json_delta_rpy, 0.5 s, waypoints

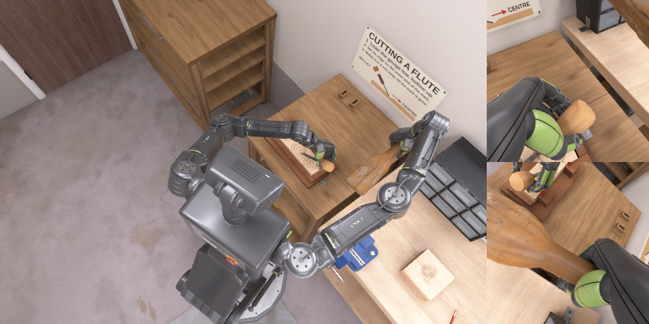R 605 -314 1097, -16 -38 -91, 25 88 -41, 0, tips 13 51 119, 21 43 122, 3 47 122, -13 47 122, -27 48 108. L 475 -104 982, -29 -36 -89, -89 44 11, 32, tips 16 -22 124, 20 -70 125, 3 -68 125, -13 -64 121, -27 -65 109. Base. Camera -173 -203 2278, 33 26 -91, 59 -81 -2

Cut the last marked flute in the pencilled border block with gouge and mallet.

{"right": {"position": {"x": -3.0, "y": 1.5, "z": 1.3}, "rotation": {"roll": 0.6, "pitch": 0.6, "yaw": 0.2}, "thumb": {"thumb_x": 10.0, "thumb_y": 30.5, "thumb_z": -19.8}, "index": {"index_x": -2.9, "index_y": -27.6, "index_z": -20.3}, "middle": {"middle_x": 2.9, "middle_y": -8.6, "middle_z": -5.4}, "little": {"little_x": 1.0, "little_y": -0.8, "little_z": -0.2}}, "left": {"position": {"x": 0.0, "y": 0.0, "z": -2.0}, "grip": 0.18, "thumb": {"thumb_x": 0.0, "thumb_y": -37.0, "thumb_z": -14.0}, "index": {"index_x": 0.5, "index_y": 22.6, "index_z": -7.7}, "middle": {"middle_x": 1.3, "middle_y": 11.4, "middle_z": -3.9}, "ring": {"ring_x": 0.7, "ring_y": 3.5, "ring_z": -1.3}, "little": {"little_x": -0.1, "little_y": -0.5, "little_z": 0.0}}, "base": {"forward": -0.1, "left": 0.1, "turn_left": 0.0}}
